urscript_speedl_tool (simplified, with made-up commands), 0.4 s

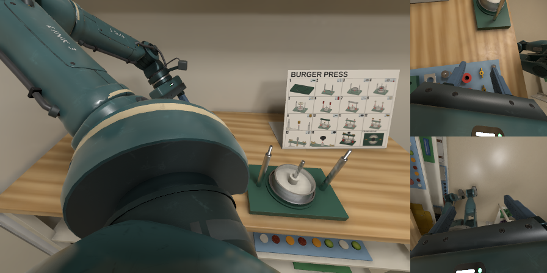R 350 220 -269, 0 100 0, 30 0 -95, 110. L -60 305 471, 52 82 -24, -41 0 -91, 56. Base. Head 72 39. Camera 483, 0 64 77, 100 0 0

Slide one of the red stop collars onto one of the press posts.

right: speedl(in_tool([0.000, 0.000, 0.000, 0.00, 0.00, 0.00]), a=5)
right: rq_move(0)
left: speedl(in_tool([-0.216, -0.007, -0.005, 0.11, -0.02, -0.16]), a=5)
left: rq_move(124)
set_base([0.000, 0.000, 0.000])
set_head([0.00, 0.00])
